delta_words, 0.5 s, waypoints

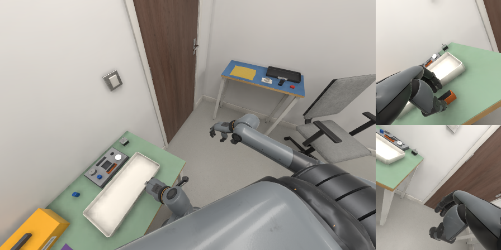R 171 606 401, 1 100 1, -74 0 68, 37, tips 17 20 123, 26 74 125, 6 74 125, -13 40 66. L -157 691 154, -18 98 8, 87 20 -45, 29, tips 17 -24 124, 26 -69 125, 6 -70 124, -13 -41 67. Base. Camera 739, 0 78 63, 100 0 0

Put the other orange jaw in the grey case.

R right 0 open 1t500500500i500500500m500500500r500500500 L left 5 down 13 tipaway 1 ccw 1 close 1t500499500i500500500m500500500r500500500 B500500500
